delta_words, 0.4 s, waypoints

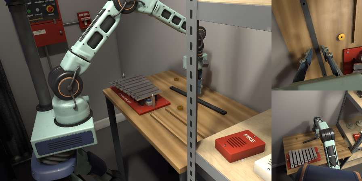R 232 530 1027, 0 100 0, -85 0 -53, 38. Base. Camera 577, -4 44 90, 99 10 0

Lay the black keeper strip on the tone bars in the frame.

R down 22 tipaway 0 close 25
